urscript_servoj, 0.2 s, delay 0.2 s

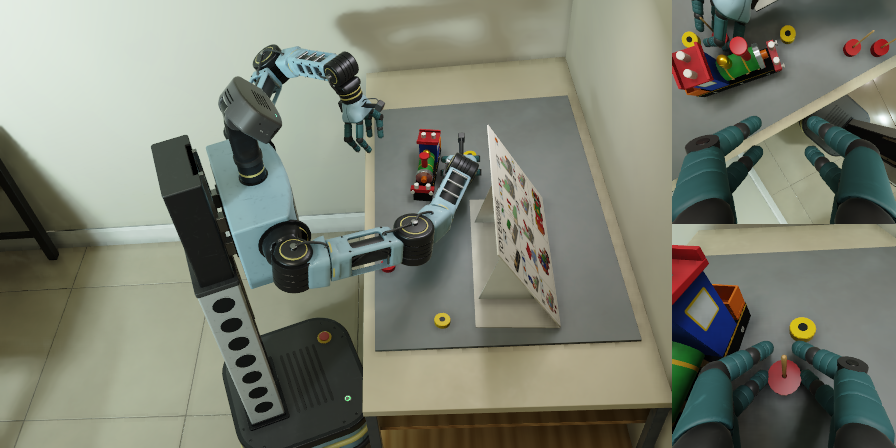R joints 82 6 -94 55 -71 34 -120, 629 128 815, 31 70 -64, 91 -41 0, 18, tips 19 -18 129, 19 16 129, -19 25 131, -19 -24 131. L joints 98 64 -70 128 -74 94 -73, 382 171 968, 16 -20 -97, -77 -64 0, 46, tips 19 31 131, 19 -31 131, -19 -32 131, -19 32 131. Torso joints 558. Base. Camera -7 -1252 2213, 12 68 -72, 94 -31 -13
servoj([1.4293, 0.1109, -1.6429, 0.9664, -1.2377, 0.5995, -2.0912]) # right
rq_move(215) # right
set_thumb([0.019, -0.018, 0.129]) # right
set_index([0.019, 0.016, 0.129]) # right
set_middle([-0.019, 0.025, 0.131]) # right
set_ring([-0.019, -0.024, 0.131]) # right
servoj([1.7137, 1.1121, -1.2303, 2.2365, -1.2998, 1.6408, -1.2677]) # left
rq_move(149) # left
set_thumb([0.019, 0.031, 0.131]) # left
set_index([0.019, -0.031, 0.131]) # left
set_middle([-0.019, -0.032, 0.131]) # left
set_ring([-0.019, 0.032, 0.131]) # left
set_torso([0.558])
set_base([0.000, 0.000, 0.0000])

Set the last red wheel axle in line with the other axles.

servoj([1.4429, 0.1176, -1.6445, 0.9806, -1.2396, 0.6045, -2.0759]) # right
rq_move(226) # right
set_thumb([0.019, -0.016, 0.129]) # right
set_index([0.019, 0.012, 0.128]) # right
set_middle([-0.019, 0.012, 0.127]) # right
set_ring([-0.019, -0.011, 0.127]) # right
rq_move(148) # left
set_thumb([0.019, 0.032, 0.131]) # left
set_middle([-0.019, -0.031, 0.131]) # left
set_ring([-0.019, 0.031, 0.131]) # left
